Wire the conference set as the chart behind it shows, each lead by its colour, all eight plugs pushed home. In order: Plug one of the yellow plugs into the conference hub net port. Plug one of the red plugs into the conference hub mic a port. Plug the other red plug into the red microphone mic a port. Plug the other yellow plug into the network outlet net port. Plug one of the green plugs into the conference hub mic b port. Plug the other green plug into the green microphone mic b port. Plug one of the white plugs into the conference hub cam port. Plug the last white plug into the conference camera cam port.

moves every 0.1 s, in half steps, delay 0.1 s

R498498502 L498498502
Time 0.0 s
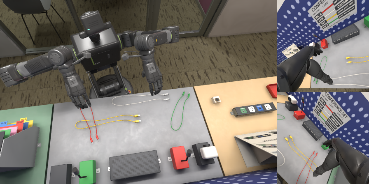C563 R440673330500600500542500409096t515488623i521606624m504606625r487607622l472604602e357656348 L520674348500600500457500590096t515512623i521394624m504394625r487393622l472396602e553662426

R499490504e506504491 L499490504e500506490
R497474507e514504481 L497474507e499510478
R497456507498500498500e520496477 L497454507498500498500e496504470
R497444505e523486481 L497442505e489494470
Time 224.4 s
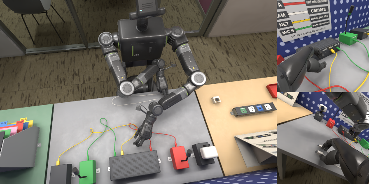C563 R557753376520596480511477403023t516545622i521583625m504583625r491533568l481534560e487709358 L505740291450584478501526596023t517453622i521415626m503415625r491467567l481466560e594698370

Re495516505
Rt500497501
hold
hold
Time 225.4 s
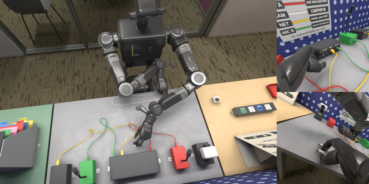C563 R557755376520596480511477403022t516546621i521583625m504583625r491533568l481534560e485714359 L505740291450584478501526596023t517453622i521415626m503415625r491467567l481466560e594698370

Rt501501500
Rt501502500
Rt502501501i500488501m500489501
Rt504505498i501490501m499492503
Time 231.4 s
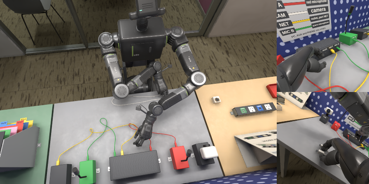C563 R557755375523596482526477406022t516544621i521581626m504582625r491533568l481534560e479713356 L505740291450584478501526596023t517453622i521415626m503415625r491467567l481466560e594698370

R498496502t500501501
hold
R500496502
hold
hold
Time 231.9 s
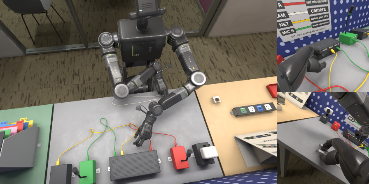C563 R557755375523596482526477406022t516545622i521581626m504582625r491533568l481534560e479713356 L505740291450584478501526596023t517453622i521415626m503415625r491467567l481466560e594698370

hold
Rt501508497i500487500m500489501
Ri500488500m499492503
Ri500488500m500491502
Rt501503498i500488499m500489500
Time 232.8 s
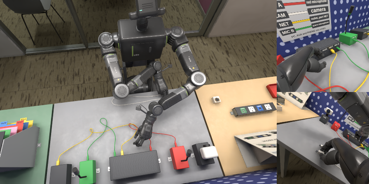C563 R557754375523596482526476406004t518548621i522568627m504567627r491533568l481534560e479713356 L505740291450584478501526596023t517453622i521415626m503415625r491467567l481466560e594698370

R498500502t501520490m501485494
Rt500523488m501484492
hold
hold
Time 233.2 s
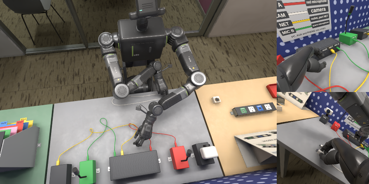C563 R557754375523596482526476406001t520549620i521568627m504562627r491533568l481534560e479713356 L505740291450584478501526596023t517453622i521415626m503415625r491467567l481466560e594698370

Rt496505497
R498494500t494507496
R498482502t493510494e498502500
R498464502t492517491m501488494e500498500
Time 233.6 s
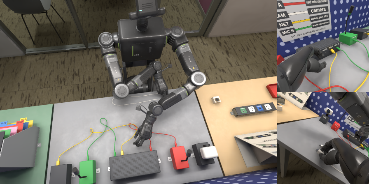C563 R557754375523596482526477406002t520547621i521567627m504560626r491533568l481534560e479713356 L505740291450584478501526596023t517453622i521415626m503415625r491467567l481466560e594698370

R498444502t492523487e503486497
R500446500t492528484
R500466502
hold
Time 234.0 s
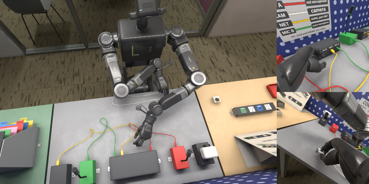C563 R557746375523596483526477406002t516548621i521566627m504563627r491533568l481534560e480711356 L505740291450584478501526596023t517453622i521415626m503415625r491467567l481466560e594698370

hold
hold
hold
hold
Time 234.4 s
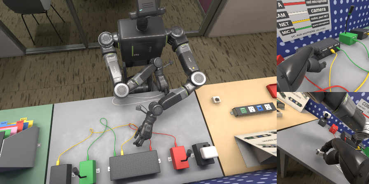C563 R557745375523596482526477406000t503555616i521564626m505568628r491533568l481534560e480710355 L505740291450584478501526596023t517453622i521415626m503415625r491467567l481466560e594698370

Rt522494505
Rt519490507
Rt515492506
Rt507498501
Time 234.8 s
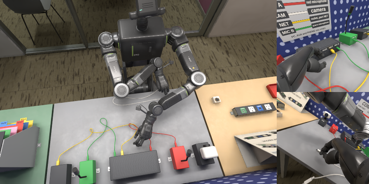C563 R557745375523596482526477406000t511555618i521554624m505560626r491533568l481534560e480710355 L505740291450584478501526596023t517453622i521415626m503415625r491467567l481466560e594698370

hold
hold
hold
hold
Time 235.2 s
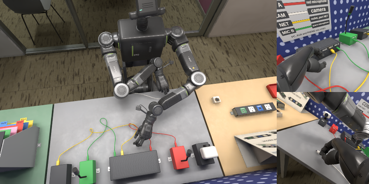C563 R557745375523596482526477406000t512553618i521554623m505559625r491533568l481534560e480710355 L505740291450584478501526596023t517453622i521415626m503415625r491467567l481466560e594698370

Rt506500501
hold
hold
hold
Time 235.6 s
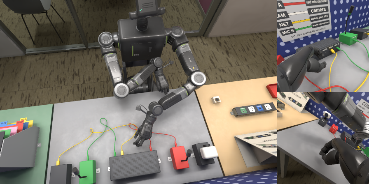C563 R557745375523596482526477406000t512553618i521554623m505559625r491533568l481534560e480710355 L505740291450584478501526596023t517453622i521415626m503415625r491467567l481466560e594698370

hold
hold
hold
hold
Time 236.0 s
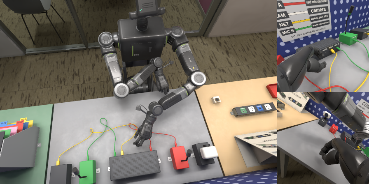C563 R557745375523596482526477406000t512553618i521554623m505559625r491533568l481534560e480710355 L505740291450584478501526596023t517453622i521415626m503415625r491467567l481466560e594698370

hold
hold
hold
hold
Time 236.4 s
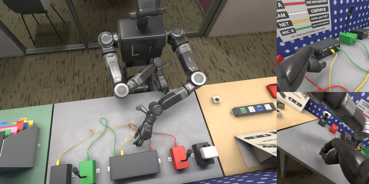C563 R557745375523596482526477406000t512553618i521554623m505559625r491533568l481534560e480710355 L505740291450584478501526596023t517453622i521415626m503415625r491467567l481466560e594698370

hold
hold
hold
hold
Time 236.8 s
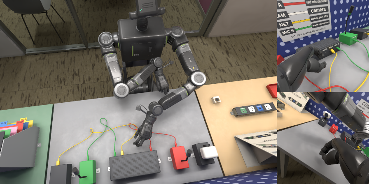C563 R557745375523596482526477406000t512553618i521554623m505559625r491533568l481534560e480710355 L505740291450584478501526596023t517453622i521415626m503415625r491467567l481466560e594698370

hold
hold
hold
hold
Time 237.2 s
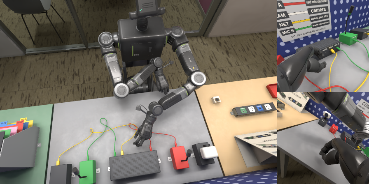C563 R557745375523596482526477406000t512553618i521554623m505559625r491533568l481534560e480710355 L505740291450584478501526596023t517453622i521415626m503415625r491467567l481466560e594698370

hold
hold
hold
hold
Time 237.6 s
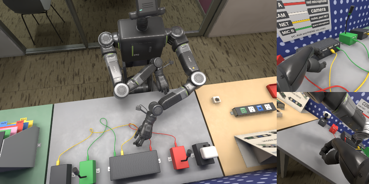C563 R557745375523596482526477406000t512553618i521554623m505559625r491533568l481534560e480710355 L505740291450584478501526596023t517453622i521415626m503415625r491467567l481466560e594698370

hold
hold
hold
hold
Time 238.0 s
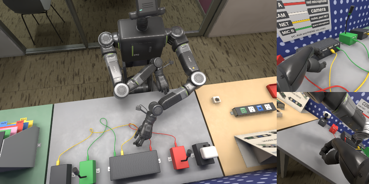C563 R557745375523596482526477406000t512553618i521554623m505559625r491533568l481534560e480710355 L505740291450584478501526596023t517453622i521415626m503415625r491467567l481466560e594698370

hold
hold
hold
hold
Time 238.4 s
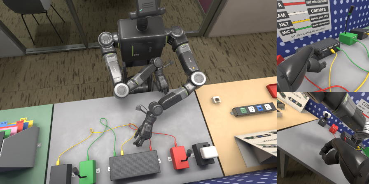C563 R557745375523596482526477406000t512553618i521554623m505559625r491533568l481534560e480710355 L505740291450584478501526596023t517453622i521415626m503415625r491467567l481466560e594698370

R496498509505504505500
R494496518512510508500
R494494528519514512500e532490507
R493494534521518514500e543454499
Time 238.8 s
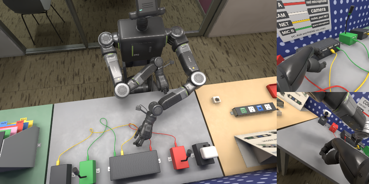C563 R556745376520597485524481405000t512553618i521554623m505559625r491533568l481534560e482711356 L505740291450584478501526596023t517453622i521415626m503415625r491467567l481466560e594698370

R493494536522520518500e548432496
R491494537522520518500e541436499
R493494532519518514500e529456502
R493494526517514511500e521472504
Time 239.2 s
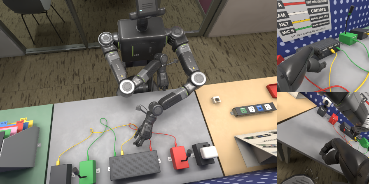C563 R555744383508600498513497401000t512553619i521554623m505559625r491533568l481534560e490701356 L505740291450584478501526596023t517453622i521415626m503415625r491467567l481466560e594698370

R495496513e511486502
R497498507505502503500e502494500
hold
hold
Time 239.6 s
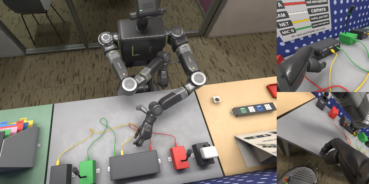C563 R554744387503600505506505400000t512553619i521554623m505559625r491533568l481534560e493697357 L505740291450584478501526596023t517453622i521415626m503415625r491467567l481466560e594698370

hold
R474490483508502500500e465478479 L519486510500494500500
R450482466520502498500e424452459 L541470520502490500500
R423472453532502495500e376434447 L566454531504484501500
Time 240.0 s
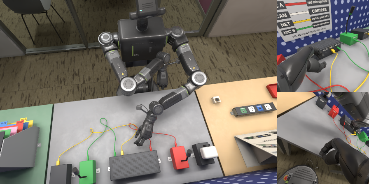C563 R551743385503600509506509401000t512553619i521554623m505559625r491533568l481534560e492696356 L507739292450584477499526596023t517453622i521415626m503415625r491467567l481466560e595698370

R410468454538502494500e354456456 L577446537508480500500
R401466460540504494500 L586442541508478500500
R401468468540504494500 L589440542508478500500
R399472478539502492500 L587444543508478500500e564458540
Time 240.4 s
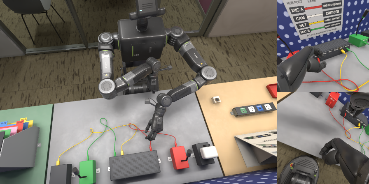C563 R537738378507595530505530405000t512553619i521554623m505559625r491533568l481534560e465688347 L521730298453584474487523597023t517453622i521415626m503415625r491467567l481466560e608692375

R397478485539502490500 L588442540508478500500
R392484494541502489500 L588440540508478500500
R392490501541502491500 L588440540508478500500
R389494509541502491500 L591440542508478500500
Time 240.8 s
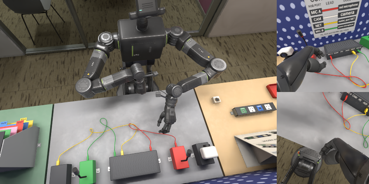C563 R517733375514583554506553416000t512553619i521554623m505559625r491533568l481534560e433692350 L538719306456585471473518595023t517453622i521415626m503415625r491467567l481466560e621685384

R391500517539500492500 L588442540508478500500
R391506525539500492500 L588442540508478500500
R393510533539500492500 L588442540511478502500
R395514543540502494500 L590440540509478502500
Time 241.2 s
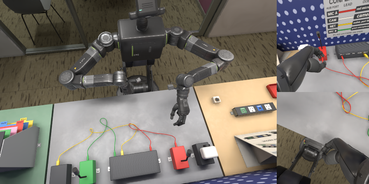C563 R496732379519565574509574433000t512553619i521554623m505559625r491533568l481534560e406696365 L556708313460586469458513590023t517453622i521415626m503415625r491467567l481466560e630679395

R396518551540500496500 L592440540508476500500
R404520557540500496500 L588442540508478500500
R409522564540500498500 L590442540508478500500e529472559
R419524570541500499500 L590442540508478500500
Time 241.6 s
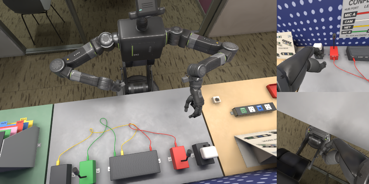C563 R473735390522539590513590458000t512553619i521554623m505559625r491533568l481534560e387695385 L576696322465588468443507582023t517453622i521415626m503415625r491467567l481466560e638674406

R424528577542500503500 L592440540508476500500
R434538584540502506500 L590442540508476500500
R441544590539504508500 L588444539508478500500
R454552594535506513500 L577450533508482500500
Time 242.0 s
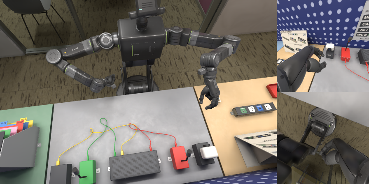C563 R459741406523513596510598484000t512553619i521554623m505559625r491533568l481534560e379692401 L594684330469589467431503572023t517453622i521415626m503415625r491467567l481466560e642670417

R465560593530508518500 L560460524506486501500
R474568591523512522500 L534478513
R482572588518516525500 L513492505502496500500
R489574584510518529500
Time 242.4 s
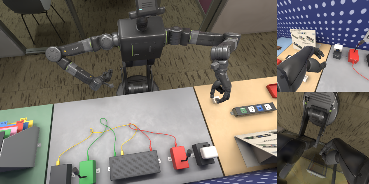C563 R452753424529497596498600504000t512553619i521554623m505559625r491533568l481534560e377690408 L604678335471590468425500567023t517453622i521415626m503415625r491467567l481466560e644669422

R494578577505520532500 L500498498
R498580566499524533500
R501578553495526534500
R502574540491524533500
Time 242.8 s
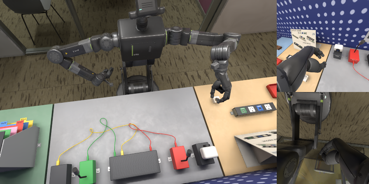C563 R452768438544501590479597509000t512553619i521554623m505559625r491533568l481534560e377693410 L604678335472590468425500566023t517453622i521415626m503415625r491467567l481466560e644669422

R503572532489524533500
R500570520488524531500
R499568513488526529500e507524492
R497568505487526527500
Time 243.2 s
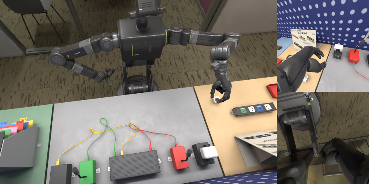C563 R453783444556517581460591508000t512553619i521554623m505559625r491533568l481534560e377698410 L604678335472590468425500566023t517453622i521415626m503415625r491467567l481466560e644669422

R498568498485526528500
R497570495486526530500
R494574489486526530500
R490576484486528530500
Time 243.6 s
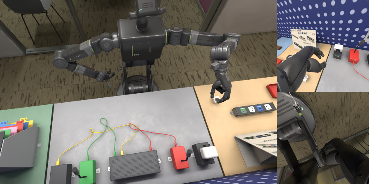C563 R452798443564535568445583509000t512553619i521554623m505559625r491533568l481534560e379703409 L604678334472590468425500566023t517453622i521415626m503415625r491467567l481466560e644669422

R489574478488528529500
R489572476487528527500
R488572472487528527500
R483576467488528529500
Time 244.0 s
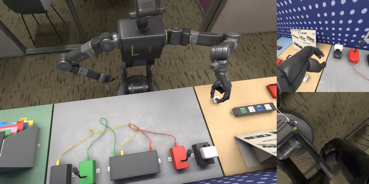C563 R450814439567553552433573514000t512553619i521554623m505559625r491533568l481534560e382711408 L604678334472590468425500566023t517453622i521415626m503415625r491467567l481466560e644669422

R479578459488530529500
R477576458490528529500
R478574456489528527500
R476574454492528528500e529542490
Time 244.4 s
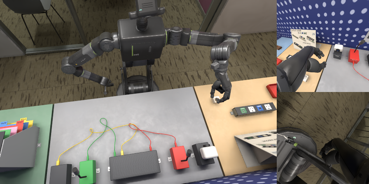C563 R446830430564569534423560523000t512553619i521554623m505559625r491533568l481534560e386720408 L604678335472590468425500566023t517453622i521415626m503415625r491467567l481466560e644669422

R471574449492530528500
R468572444494530530500
R465570442494530530500
R463564440496530529500
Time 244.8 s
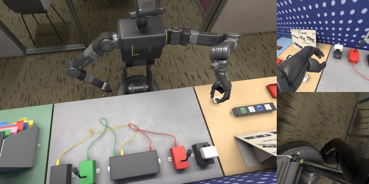C563 R440845420555581519419546536000t512553619i521554623m505559625r491533568l481534560e391728407 L604678334472590468425500566023t517453622i521415626m503415625r491467567l481466560e644669422

R464556444496528528500
R468542454498524521500
R476530464499518516500
R485516479500510510500
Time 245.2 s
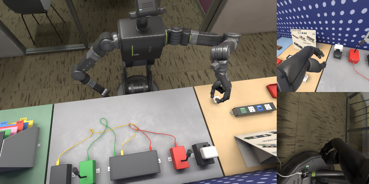C563 R433856409543590508420534550000t512553619i521554623m505559625r491533568l481534560e398735405 L604678334472590468425500566023t517453622i521415626m503415625r491467567l481466560e644669422

R496504491499504504500
hold
R500498500
hold
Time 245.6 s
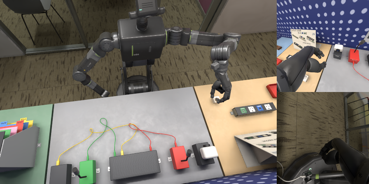C563 R432857407541591506421532552000t512553619i521554623m505559625r491533568l481534560e399737404 L604678334472590468425500566023t517453622i521415626m503415625r491467567l481466560e644669422

hold
hold
R502500500 L498500498
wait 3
R500500500
R498506500e500508500 L500506498e502510498
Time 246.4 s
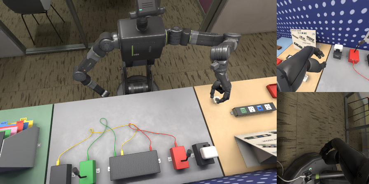C563 R432857407541591506421532552000t512553619i521554623m505559625r491533568l481534560e400737404 L604678334472590468425500566023t517453622i521415626m503415625r491467567l481466560e644669422

R498518502e498520502 L500520498e502530489
R499532504e495536505 L501536496e503552483
R501542504502500500500e495548505 L501546496e504566481
R500552502e499556504 L501556496e504572481
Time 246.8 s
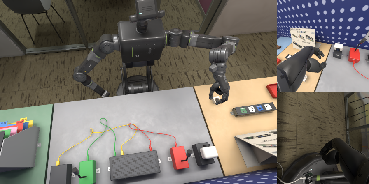C563 R432862408541591507421532552000t512553619i521554623m505559625r491533568l481534560e400741405 L604683334472591468425500566023t517453622i521415626m503415625r491467567l481466560e644674420

R498556502e502556502 L500558498502500500500e504570483
R498552502e500552500 L500552498e505564485
R500544502500500502500e496548499 L500546498e505560485
R500544500e494550499 L500546498e504562483
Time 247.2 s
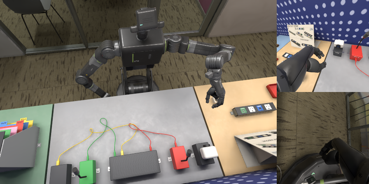C563 R432871408541591507421531552000t512553619i521554623m505559625r491533568l481534560e400751405 L604693333472591469425500566023t517453622i521415626m503415625r491467567l481466560e645688417

R500548502e496552499 L500550498e504566483
R498546500e493550497 L500546500e504562483
R500544500e493546495 L500544500e504560481
R500542500e493546495 L500542500e504560481
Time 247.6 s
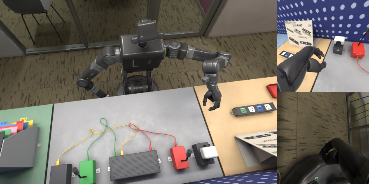C563 R432882409540591508421530553000t512553619i521554623m505558625r491533568l481534560e399761405 L604704333472591469425500566023t517453622i521415626m503415625r491467567l481466560e646700413

R500544500e493548497 L498544500e504560479
R500544500e493548497 L500544502e504560479
R500544500e493548497 L500542502e504562479
R500542498e493546497 L500540502e503560477
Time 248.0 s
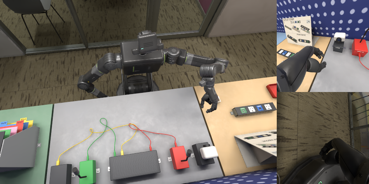C563 R432891409540591508421530553000t512553619i521554623m505558625r491533568l481534560e397771404 L604713333472591469425500566023t517453622i521415626m503415625r491467567l481466560e646712410

R500542498e493546497 L498538502e503560475
R499538496e489544498 L499532504e502558471
R501528496498500498500e483536497 L497520507498500500500e501554465
R501514494e486522501 L497506507e498536472
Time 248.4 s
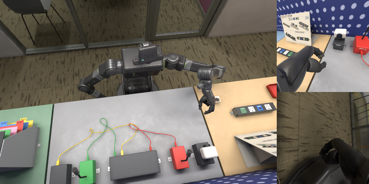C563 R432899408540591508420530552000t512553619i521554623m505558625r491533568l481534560e396780404 L604720333472591469425500566023t517453622i521415626m503415625r491467567l481466560e647724405

Re495508503 L497496507e499516486
R499498496498500500500 Le500500498
hold
hold
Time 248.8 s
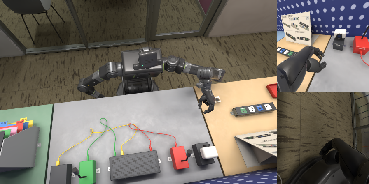C563 R432899407541591506421532552000t512553619i521554623m505558625r491533568l481534560e394782404 L604720334472590468425500566023t517453622i521415626m503415625r491467567l481466560e647728401

R500500502
Rt503485506i500510502m499510500
Rt503476506i499510501m500509499
Ri499510501m500510499
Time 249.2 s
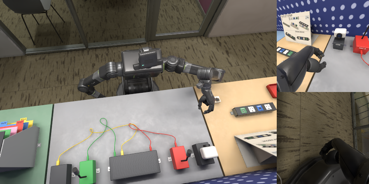C563 R432900407540591506421532552000t513548621i521558625m504562625r491533568l481534560e394783404 L604720334472590468425500566023t517453622i521415626m503415625r491467567l481466560e647728401

Ri500511501m500512500
Ri501512501m500513501
Ri501512501
Ri500510500
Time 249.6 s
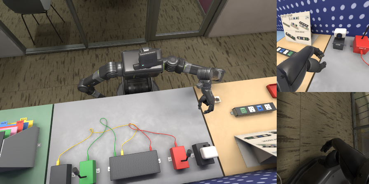C563 R432900407540591506421532552031t515529625i521573626m504577625r491533568l481534560e394783404 L604720334472590468425500566023t517453622i521415626m503415625r491467567l481466560e647728401

hold
hold
hold
hold
R505504495500496500500
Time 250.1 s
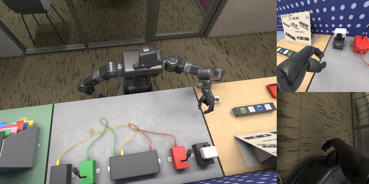C563 R432900407540591506421532552037t515529625i521580626m504580625r491533568l481534560e394783404 L604721334472590468425500566023t517453622i521415626m503415625r491467567l481466560e647728401

R518512480502490500500
R536524460506480499500
R558532438508472498500e557556471
R577532422512464499500e576568461
